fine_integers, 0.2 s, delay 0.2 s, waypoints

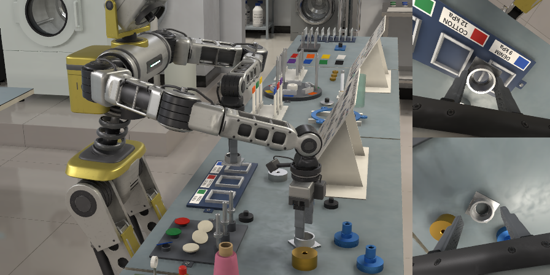R 578 -304 871, 0 1 -100, 11 99 1, 68. L 314 72 888, 0 0 -100, -31 95 0, 47. Base. Camera 768 -1701 1567, -27 91 -32, 96 28 -2
57845,-30438,87115,-1651,-31334,-83,6832,31412,7215,88791,4932,-31010,-73,4748,0,0,0

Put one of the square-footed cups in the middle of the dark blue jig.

57875,-30405,87155,-1808,-31403,-65,6832,32316,648,87505,4955,-31003,19,4147,-1,-2,1
